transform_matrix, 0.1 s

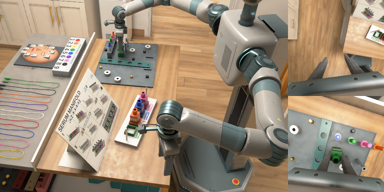R 581 -530 70, 0 0 -100, -19 -98 0, 40. L 554 518 278, 0 0 -100, 0 -100 0, 71. Base. Camera 754 1086 1181, -15 -71 -69, -98 19 2
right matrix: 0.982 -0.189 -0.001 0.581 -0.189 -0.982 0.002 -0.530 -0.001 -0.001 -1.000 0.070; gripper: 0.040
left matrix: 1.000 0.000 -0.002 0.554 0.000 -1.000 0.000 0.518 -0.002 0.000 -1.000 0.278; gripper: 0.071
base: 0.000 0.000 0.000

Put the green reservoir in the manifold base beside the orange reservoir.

right matrix: 0.978 -0.210 0.003 0.584 -0.210 -0.978 0.002 -0.489 0.002 -0.003 -1.000 0.098; gripper: 0.034
left matrix: 1.000 0.000 -0.001 0.554 0.000 -1.000 -0.001 0.518 -0.001 0.001 -1.000 0.278
